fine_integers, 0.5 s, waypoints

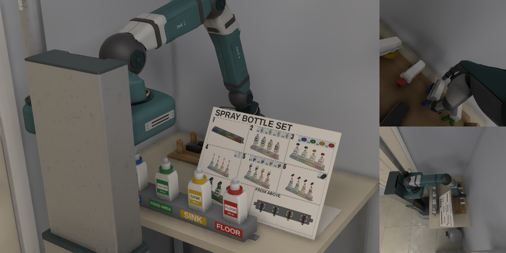R 655 -39 76, 0 -6 -100, 100 -1 0, 46, tips 15 5 124, 15 89 126, 6 43 74. Base. Camera -944 -948 889, 74 56 -38, 59 -81 -4
65453,-3944,7616,22050,21805,-628,4569,1515,529,12415,1494,8857,12559,617,4339,7406,0,0,0

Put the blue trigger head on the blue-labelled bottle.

65470,-3942,7426,22048,21783,-630,3339,1510,1403,12416,1497,8180,12559,602,4349,7357,17,0,3
